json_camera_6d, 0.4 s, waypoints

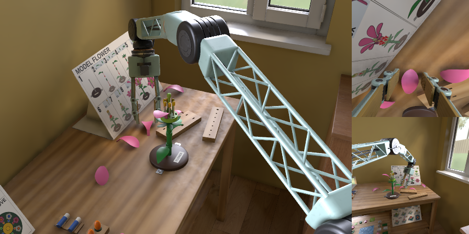R -115 -1 1605, 4 98 20, 99 -6 10, 60. Base. Camera 943, 1 -82 -57
{"arm": {"position": [-0.115, -0.001, 1.605], "rotation": [-0.116, -0.194, 0.974, 0.992, -0.065, 0.105], "gripper": 0.060}, "base": [0.000, 0.000, 0.000]}

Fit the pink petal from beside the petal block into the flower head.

{"arm": {"position": [-0.115, -0.001, 1.605], "rotation": [-0.116, -0.197, 0.974, 0.992, -0.064, 0.105], "gripper": 0.038}, "base": [-0.001, 0.000, 0.000]}
